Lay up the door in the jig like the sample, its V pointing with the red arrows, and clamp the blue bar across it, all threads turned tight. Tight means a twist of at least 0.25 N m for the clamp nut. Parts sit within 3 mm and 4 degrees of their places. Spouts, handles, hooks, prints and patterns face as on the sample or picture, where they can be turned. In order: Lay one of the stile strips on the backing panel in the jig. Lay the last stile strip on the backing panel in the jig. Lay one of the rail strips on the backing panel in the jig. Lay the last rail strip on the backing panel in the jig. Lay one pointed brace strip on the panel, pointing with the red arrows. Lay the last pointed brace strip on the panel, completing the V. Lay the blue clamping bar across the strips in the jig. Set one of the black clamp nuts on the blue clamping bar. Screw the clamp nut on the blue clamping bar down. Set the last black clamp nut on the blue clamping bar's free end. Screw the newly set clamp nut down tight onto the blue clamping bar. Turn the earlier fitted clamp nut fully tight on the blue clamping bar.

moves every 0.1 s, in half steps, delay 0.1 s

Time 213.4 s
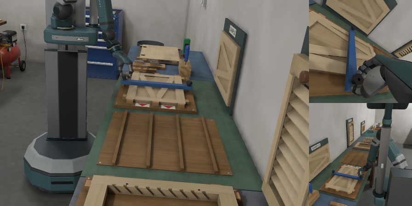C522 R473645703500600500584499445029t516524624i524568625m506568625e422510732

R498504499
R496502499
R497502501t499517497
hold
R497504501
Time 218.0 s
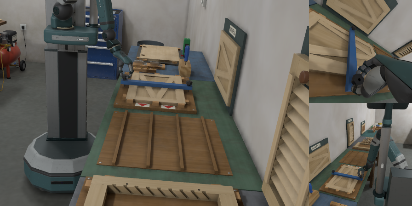C522 R473645704500600500584500445028t515525624i524568625m506569625e422510732

R504500495
R504498495
R501498496
R501500498
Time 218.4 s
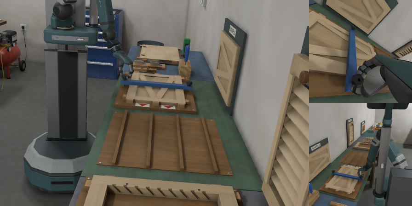C522 R474645703500600501584501445029t515524624i524567625m506568625e422510732

R501502498
hold
R501504498
hold
R501500496
R500500496
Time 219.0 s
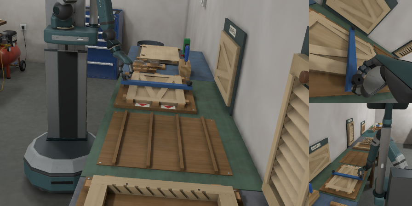C522 R473645703500600500584500445029t516524624i524568625m506568625e422510732

R499500497
R498502499
R500504500
hold
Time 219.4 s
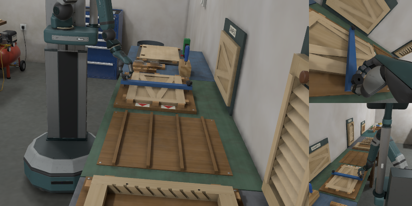C522 R473645703500600500584500445028t516524624i524568625m507568625e422510732

R501504498
R500502496500500500500
R497500497
R501502498
hold
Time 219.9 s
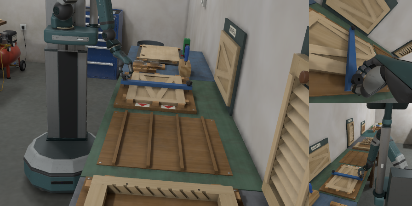C522 R473645703500600500584500445029t517524624i524568625m507568625e422510732

R500504500t499517496m499493498
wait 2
R499504497
R497502497
R498502499
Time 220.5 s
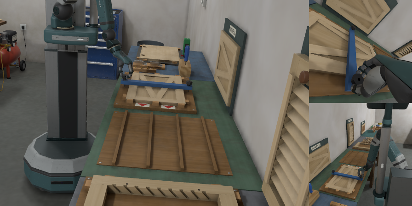C522 R473645703500600500584500445028t516524624i524568625m506568625e422510732

Rt498517496
hold
R499504502
hold
R496502499
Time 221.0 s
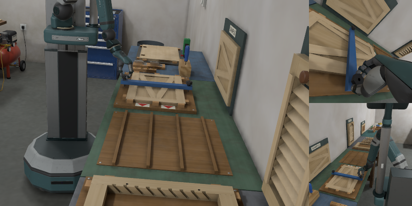C522 R473645704500600500584500445028t515525624i524568625m506569625e422510732

R496500499
R497500501
R499502502
R500504500
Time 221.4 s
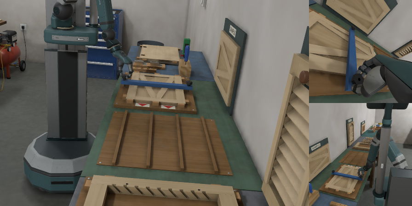C522 R473645704500600500584500445028t515525624i524569625m506569625e422509732

hold
R500506500
R498504499
R497502501
R497502501
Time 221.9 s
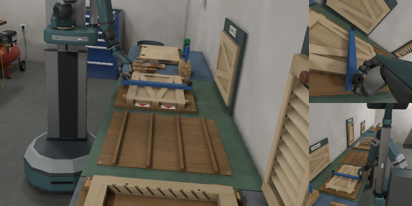C522 R473645704500600500584500445028t515525624i524569625m506569625e422510732

R500502500
hold
R500504500
hold
R500506500
R498504499
R499502502
R501502503
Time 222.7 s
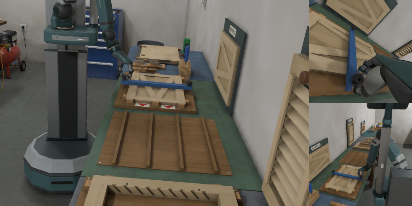C522 R473645704500600500584500445028t514526624i524569625m506569625e422510732

R499500502
R502498501500500500500
R504498501
hold
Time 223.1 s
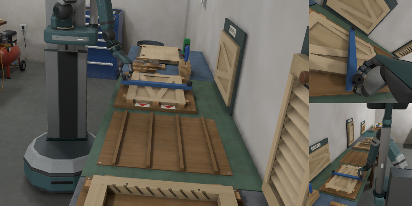C522 R473645704500600500584500445028t514526624i524569625m506570626e422509732

R504496500
R504498500
R502500501
R500504500t503516496m500491497
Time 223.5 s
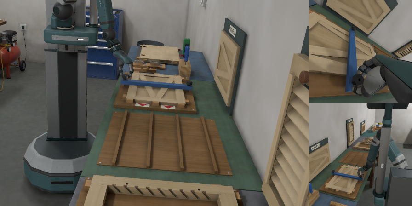C522 R474645704500600501584500445028t513525624i524568625m506570626e422509733

hold
R500504500
hold
R500506500
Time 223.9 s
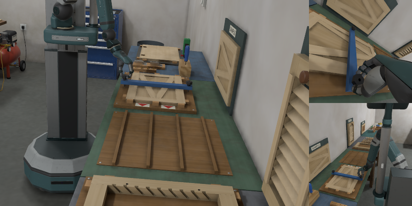C522 R474645704500600500584500445028t513525624i524568625m505569625e422510732

hold
R503502499
hold
R501502498
Rt503517496
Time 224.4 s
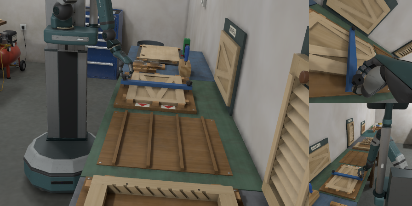C522 R474645704500600500584500445028t514525624i524568625m505569625e422510732

hold
hold
R500500500
hold
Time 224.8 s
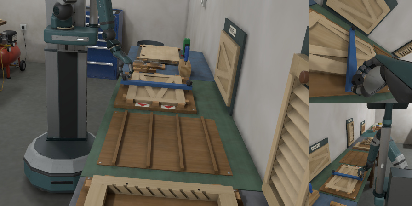C522 R474645704500600500584500445028t514525624i524568625m505569625e422510732

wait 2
Rt502514496i499496499m500493498
Rt501505499i500498500m500497500
Rt500499500i500501500m500501500
Rt500497500i500503500m500503500
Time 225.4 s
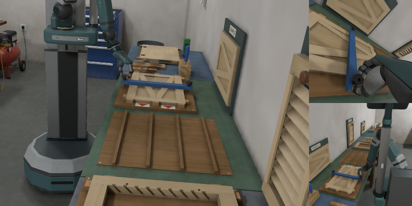C522 R474645704500600500584500445029t515524624i524568625m505569625e422510732

Rt500495500i500505500m500505500
Rt500490500i500510500m500510500
Rt500492500i500508500m501507500
Rt500496500
